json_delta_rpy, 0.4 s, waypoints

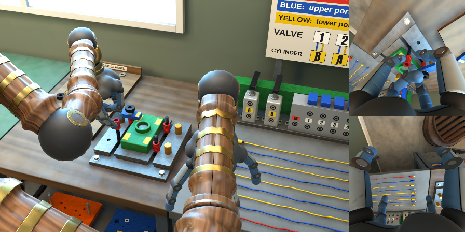R 620 -163 223, 0 0 -100, 0 100 0, 195, tips 0 -110 179, 109 0 179, 0 109 179, -109 0 179. L 489 310 134, 20 -12 -97, -80 55 -23, 0, tips 0 45 179, 20 1 184, 0 26 114, -18 0 184. Base. Camera 328 -757 952, 25 75 -61, 94 -34 -3

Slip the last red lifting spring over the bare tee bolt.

{"right": {"position": {"x": 0.0, "y": 0.1, "z": 0.0}, "rotation": {"roll": -0.1, "pitch": -0.1, "yaw": 0.0}}, "left": {"position": {"x": 0.1, "y": -0.4, "z": -35.0}, "rotation": {"roll": 0.7, "pitch": 0.9, "yaw": 0.0}, "thumb": {"thumb_x": 0.0, "thumb_y": 0.2, "thumb_z": 0.0}, "index": {"index_x": -8.8, "index_y": -0.3, "index_z": -3.7}, "middle": {"middle_x": 0.0, "middle_y": -0.1, "middle_z": 0.5}, "ring": {"ring_x": 9.0, "ring_y": 0.2, "ring_z": -3.9}}}
